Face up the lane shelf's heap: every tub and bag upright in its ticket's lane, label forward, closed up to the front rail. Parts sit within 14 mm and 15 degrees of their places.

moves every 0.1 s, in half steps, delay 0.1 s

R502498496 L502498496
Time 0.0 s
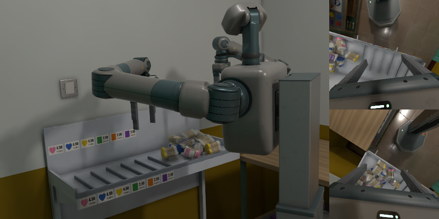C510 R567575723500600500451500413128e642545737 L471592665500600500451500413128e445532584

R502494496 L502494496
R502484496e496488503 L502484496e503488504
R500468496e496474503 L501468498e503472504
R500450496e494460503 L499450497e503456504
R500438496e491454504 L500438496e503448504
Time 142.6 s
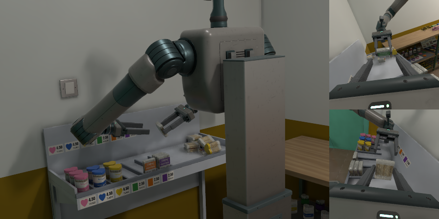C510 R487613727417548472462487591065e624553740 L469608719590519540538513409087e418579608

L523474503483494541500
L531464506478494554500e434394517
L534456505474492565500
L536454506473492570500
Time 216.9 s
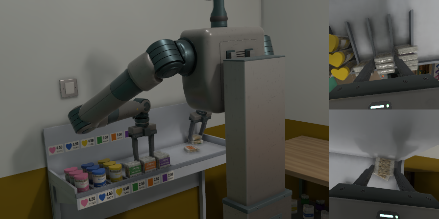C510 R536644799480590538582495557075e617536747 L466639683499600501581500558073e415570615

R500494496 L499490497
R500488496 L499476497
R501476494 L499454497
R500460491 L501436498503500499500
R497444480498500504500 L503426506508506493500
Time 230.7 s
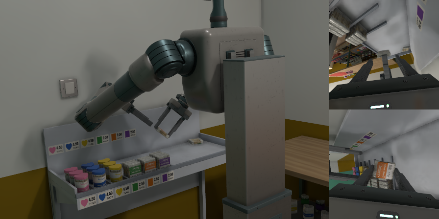C510 R487616727435575485572566521074e612541747 L473601723571567521474497597086e420569624

hold
L499498497
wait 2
L513510500503502504500
L528522504503504506492
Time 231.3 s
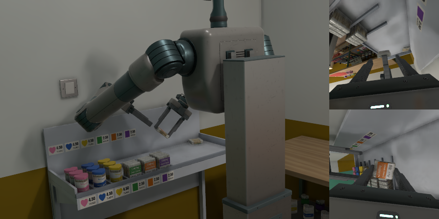C510 R487616727435575485572566521074e612541747 L473601723571567521474497597086e420570624

L542536507505504507500
L547540510505504507500
L547542510
L543538510
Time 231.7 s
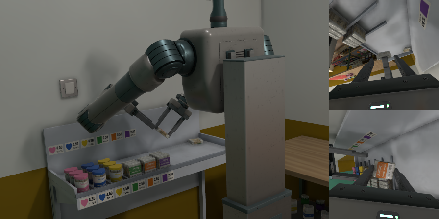C510 R487616727435575485572566521074e612541747 L479606724569569521477493597078e423572626

L535534507
L528526504
L517516502
L509506500500500500486
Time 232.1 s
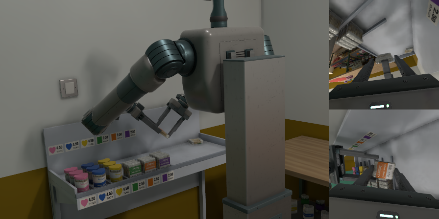C510 R487616727435575485572566521074e612541747 L485612726569569521477493597078e426575627

hold
hold
R499498497502500501500
R499498497502500501516
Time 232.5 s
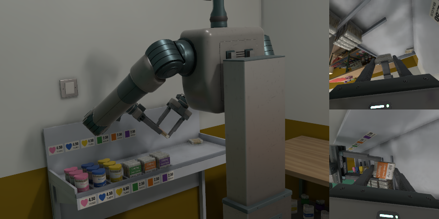C510 R487616727435575485572566521075e612541747 L485613726569569521477493597066e426575628

hold
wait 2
R502496496
R514482499
R530466503
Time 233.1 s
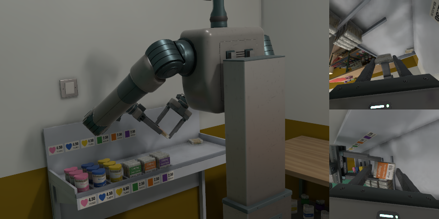C510 R487616727435575486571567522091e613541747 L485613726569569521477493597066e426575628

R551446512505496498500
R563438518510488499500 L498498495502502501500
R563450530523474496500 L494498485504508509500
R556474539535460494503e530446503 L485500474508516518500
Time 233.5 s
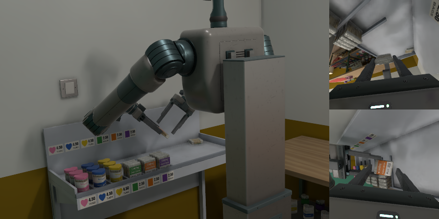C510 R495608730436575486571565526091e622534747 L485613726569569521478493597066e426575628

R546500550547448494500 L473502458517528532500
R538516555554442493500 L459506441522540544500
R537524557558438493500 L452506429522550551500
R536524559559436491500 L451504423521558554500
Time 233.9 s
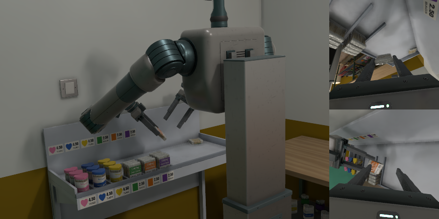C510 R503608738442580488561553559094e624528747 L481614720559579518495482598066e421570625

R536524559559434491500 L449502422518562555500
R536524559557432488500e487478507 L447502421515564556500
R536526559553430486500e485476508 L447502421512566554500
R535526558552430485500 L446502423505566553500
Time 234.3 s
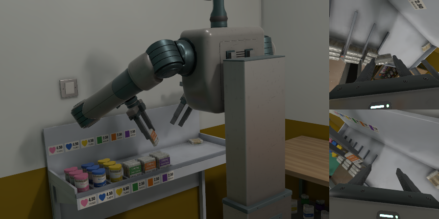C510 R509612748449586495534526590094e623525748 L473614708536593510535476591066e415563623

R535526558550428484500 L446500423500568550500
R536526559550428484500 L449498427498566546500
R536524559548428483500 L456496435496558541500
R536524559546428482500 L467498448496544532500
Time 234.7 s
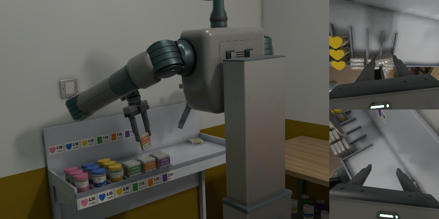C510 R514617758457590501497498600094e622523748 L465615696511599503570490571066e411556623

R536524559544426478500e476486507 L478498465496528520500
R536524559540424476500e473482508
R536524559538424475500 L495498493
R536522559537424474500
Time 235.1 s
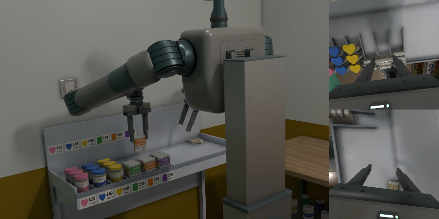C510 R520621767466594507456478587094e619521749 L461615691500600500581500559066e410554623

R537522557537424474500
R536522559535422473500
R536522559533422472500
R536524559530422471500e464494508
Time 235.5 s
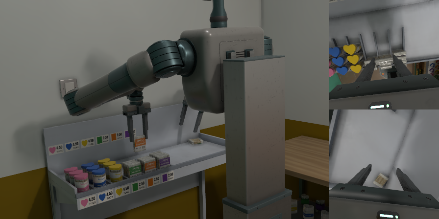C510 R526625777475596513421472555094e616520750 L461615691500600500581500558066e410554623

R536522559526422469500e459494508
R536522559524422468500e459496508
R536520559523422467500e460498506
R535522553522426469500e463504505
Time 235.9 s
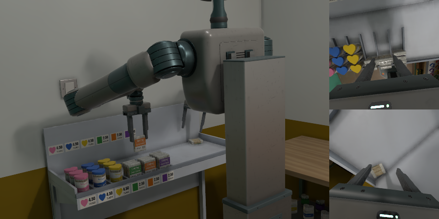C510 R532629787485597518402482512094e611519751 L461615691500600500581500559066e410554623

R532516547520436472500e469502503
R526514537517450477500
R515506522510468485500
hold
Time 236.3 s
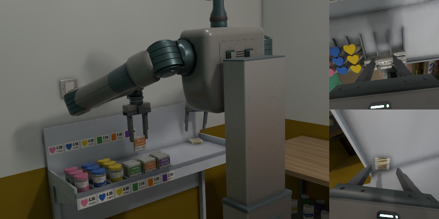C510 R536632795492597524403497477094e607519751 L461615691500600500581500559066e410553623

R502498501
hold
hold
hold
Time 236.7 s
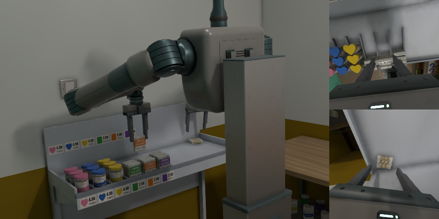C510 R537633796493597525404500473094e607519751 L461615691500600500581500559066e410553623

hold
hold
hold
R500496496
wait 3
R500514496500498500500 L501518494504500502500
R500532496 L502542492505500503500
R498556499 L503574490505500503500
R497572505 L500594491
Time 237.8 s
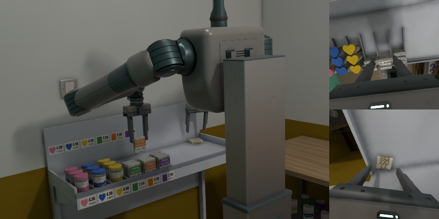C510 R537635796493597525404500472094e606521751 L461618690499600501581500559066e411556622

R496574511 L502598492
R496568511 L501588494502500501500
R497550510 L505568491
R497534505502498501497 L506550489
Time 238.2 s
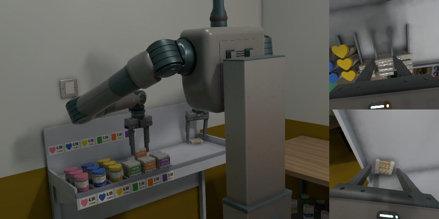C510 R536647798493597524404500472094e601529751 L462634690499600502581500559066e413564619

R500518504 L507530488
R498506499502500501497 L507518488
hold
R499498497500500500497 L501502494500500500506
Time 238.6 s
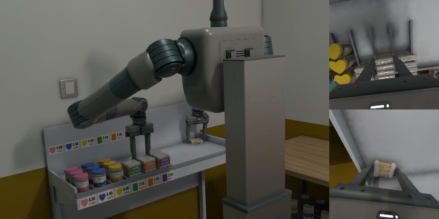C510 R536651799492597525404500471088e600531750 L463639688498600502581500559066e414566618

hold
R501498498500500500497
hold
R499496497501500498497
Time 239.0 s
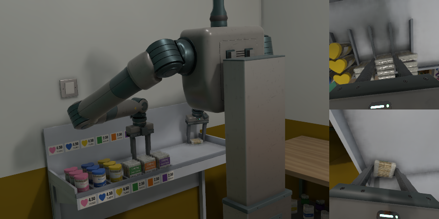C510 R536651799492597525404500472082e600531750 L463639688498600502581500559067e414566617

hold
R499496497500500500497
hold
R502496496500500500497
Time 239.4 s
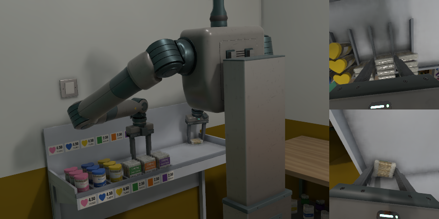C510 R536651799493597525404500471076e600531750 L463639688498600502581500559072e414566618

hold
R500496496500500500497 L501496498
R499494497 L501486498
R500488496 L501474498
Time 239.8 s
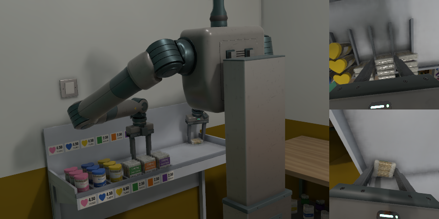C510 R536651799493597525404500472075e600531750 L463639688498600502581500559072e414566618

R501472494 L500450500503502499500
R500456491 L500432500504504497500
R497440485498506504500 L502422505510516494500
R489430474493516508500e515460506 L505428512516530488500
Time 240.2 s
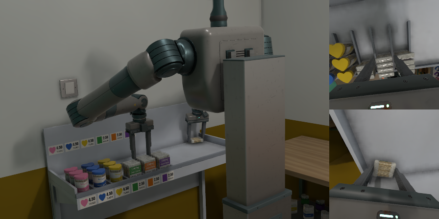C510 R536647798492597525404500471075e602528751 L463632688499600503582499557072e412562618

R476436455482532516500 L508446523527548480500
R463446439474548522500 L512466527535562473500
R452460426466562529500 L514478533543570471500
R444468419461570534500 L516484534548572474500
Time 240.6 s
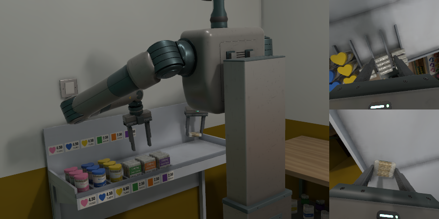C510 R532637792488598518401489490075e606523751 L464623692512598516593483533072e407560610

R442472414457574533500 L517484536555572478500e479504425
R442474414456576531500 L517484536561570481500
R442472414452574526500 L515482535564568482500
R442472414448574524500 L513482534567564486500
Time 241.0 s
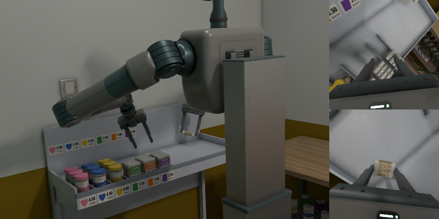C510 R523633779474597503409475534075e610524751 L467621698534587534594468487072e404561598

R444472415446570521500 L511480534569560490500
R445472420447568519500 L512480532570554493500
R447472421447564514500e498514499 L512480532571548495500
R449474422446560512500 L512480529572544498500
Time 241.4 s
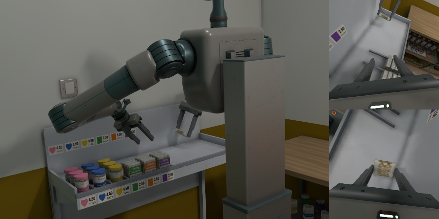C510 R514629766462592488433482572075e612527750 L469618704553569549581475447072e404565590

R449472422442560507500 L511480531575540500514e548584467
R445472420438560505500 L511478531580538500500e579620468
R445470418433560502500 L512478529583534502500e601638473
R444470415431560501500 L511476526588530502500
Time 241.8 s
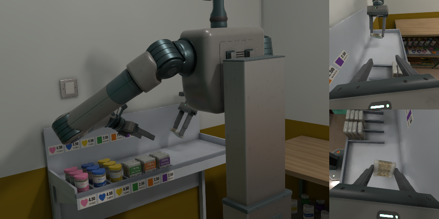C510 R506625753452584474462507592075e611529750 L471615709566546559566502425086e414580585

R444468415428558498500 L508478523582524504500
R444468415426556494500 L507480520571520504500
R446468416422552492500 L505486512551512503500
R446468419423550490500 L503490506
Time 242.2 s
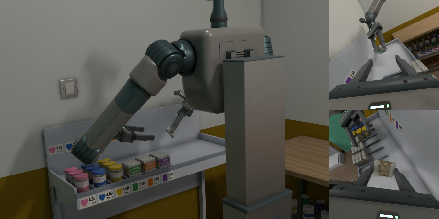C510 R497621740443572460494544589075e609534749 L472612713574521563555536424086e427594585

R450470425430544491500
R459472437441536491500
R472480455458524493500
R485488474477514497500
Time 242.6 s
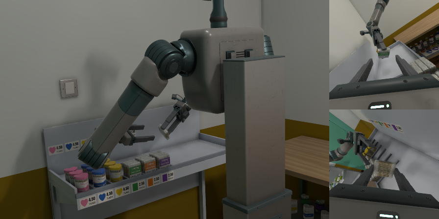C510 R489616728435558450516574565075e608539748 L472611714575515564554542427086e429596585

hold
hold
hold
hold
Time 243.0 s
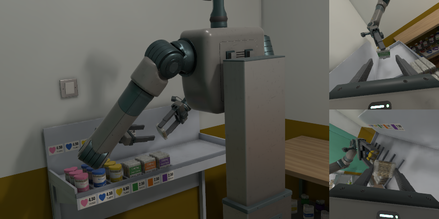C510 R487616726434555449519578559075e608540748 L472611714575516564553542427086e429596585

hold
hold
hold
R503500499
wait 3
L507494499493496508500
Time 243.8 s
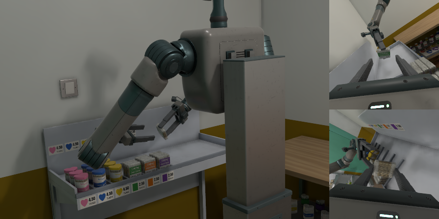C510 R488616727434555449519578559075e608540748 L472611714575516564553542427086e429596585

L513488500488492518500
L521480503480486528500
L524476502476482532500e419418506
L527472501474480536500e419408520
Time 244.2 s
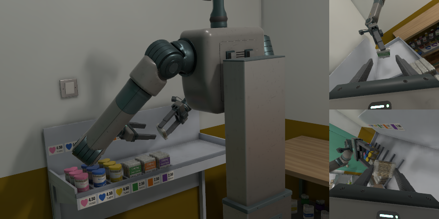C510 R488616727434555449519578559075e608540748 L475610714569531566553542426086e421589585

L526470498474478536500
L526470498474478536500
L525468500473476538500
L527464501468472542500
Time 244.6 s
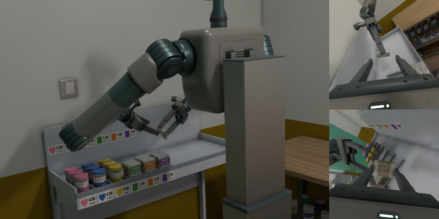C510 R488616727434555449519578559075e608540748 L479605714553553567553541426086e413578590

L529458502465468547500
L524460502466468545500e517464637
L517466502472474539500e519458629
L511488508481482526500e517470594
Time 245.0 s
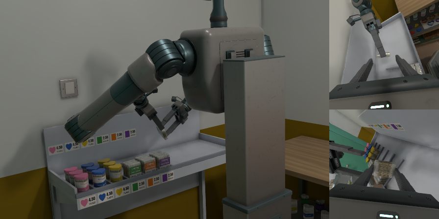C510 R488616727434555449519578559075e608540748 L484600715527574562555541427086e415573609

L511514517490490515492e521492557
L512536525
R498496495 L512546532
L513548534
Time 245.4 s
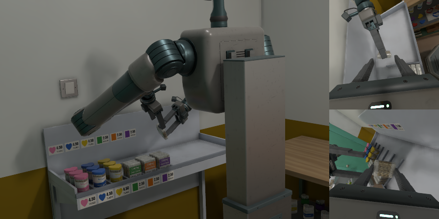C510 R488616727434555449519578559075e608540748 L486603719519578559555541428078e419573617

L513546534
L512538529
L509532521
L505518512
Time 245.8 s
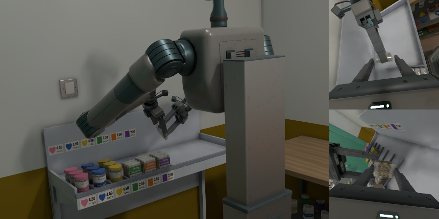C510 R488616727434555449519578559075e608540748 L487610724519578559555541427078e422576620

L503510504500500500486
hold
hold
L499498497
R499498497500500500516
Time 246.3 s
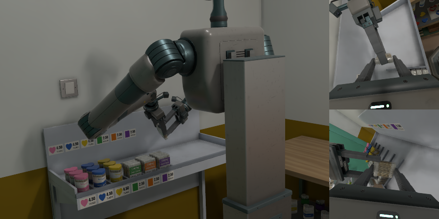C510 R488616727434555449519578559075e608540748 L488612725519579559555541427066e423577620

hold
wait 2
R501496498
R514486508
R531474519
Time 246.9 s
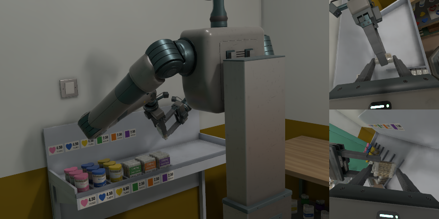C510 R488616727434555449519578559091e608540748 L488612725519579559555541427066e423577620

R553458533506496501500
R569448540513490500500e552454501 L500498496
R575452534531478501500e545436504 L492498486496492495500
R573464521547468501500 L478500474488480489500
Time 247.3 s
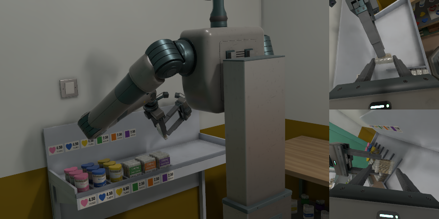C510 R496610732435557450517576563091e616533748 L488612725519579559555541427066e423577620

R565478506560456498500 L457502454476462482500
R561486497567448498500 L440504435466446475500
R558488493570442497500 L430506423459434471500
R558490493569438494500 L424506418456428472500
